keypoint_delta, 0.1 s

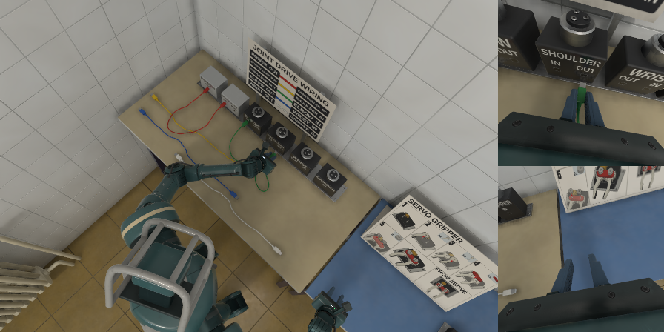R 358 1332 15, 48 71 51, 73 0 -69, 30. L 145 1412 582, 49 69 54, 73 2 -69, 15. Base. Camera 2262, 3 93 35, 100 -3 0

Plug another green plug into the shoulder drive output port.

R500500500 L505502508492498509514499488 B500500500
